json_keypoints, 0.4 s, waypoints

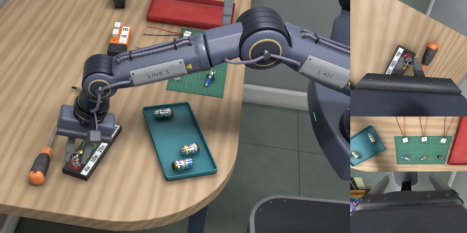R 423 -88 226, 0 0 -100, 0 -100 0, 110. L 726 282 43, 25 4 -97, 96 15 25, 24. Camera 519 1147 944, 0 -75 -66, -100 -6 7
{"right": {"points": [423.2, -88.1, 346.2, 423.0, -23.2, 226.2, 422.9, -153.2, 226.3]}, "left": {"points": [696.1, 277.9, 159.3, 747.0, 285.5, 48.7, 705.2, 279.2, 37.6]}}

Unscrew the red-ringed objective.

{"right": {"points": [423.0, -88.1, 346.2, 422.9, -23.1, 226.2, 422.9, -153.1, 226.3]}, "left": {"points": [694.5, 278.2, 157.4, 734.1, 298.2, 44.4, 716.4, 265.9, 38.6]}}
